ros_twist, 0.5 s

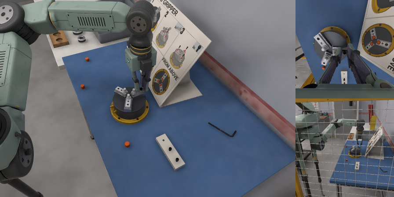R 648 108 103, 0 0 -100, 100 -3 0, 15. Camera 419 -334 601, 33 57 -75, 88 -47 4

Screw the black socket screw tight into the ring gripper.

twist: {linear: {x: 0.007, y: -0.002, z: 0.000}, angular: {x: 0.00, y: -0.01, z: -1.08}}
gripper: {position: 0.007}
